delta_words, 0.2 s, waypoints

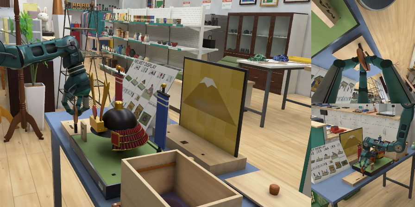R -279 333 1083, -17 93 31, -81 -31 49, 7, tips 0 -12 153, 12 7 153, -8 5 153. Base. Camera 1208, 1 26 97, 100 -5 0

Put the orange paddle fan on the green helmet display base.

R up 18 open 16t500525484i467481474m529483473 B500500500
